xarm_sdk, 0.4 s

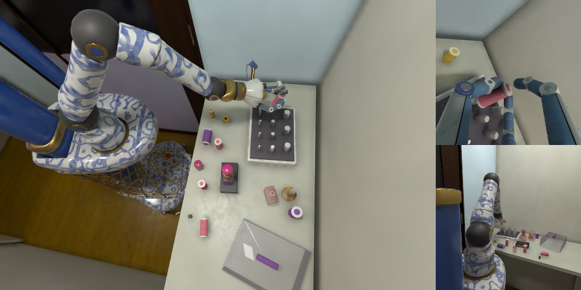R 718 109 169, 90 14 -41, 34 -82 47, 27, tips 0 -23 146, 17 10 144, -19 11 145. Base. Camera 578 -327 831, -11 35 -93, 99 3 -10
arm.set_servo_cartesian([718.2, 108.6, 168.8, 131.0, -51.8, 64.4])
arm.set_gripper_position(163)
arm.move_thumb(0.0, -23.3, 145.7)
arm.move_index(16.6, 9.7, 143.8)
arm.move_middle(-19.4, 11.3, 145.5)
base.move(0.0, 0.0, 0.0)

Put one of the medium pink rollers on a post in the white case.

arm.set_servo_cartesian([717.5, 107.1, 150.4, 126.7, -54.4, 67.8])
arm.set_gripper_position(75)
arm.move_thumb(0.0, -18.7, 143.9)
arm.move_index(16.7, 9.8, 143.9)
arm.move_middle(-15.3, 5.8, 143.6)
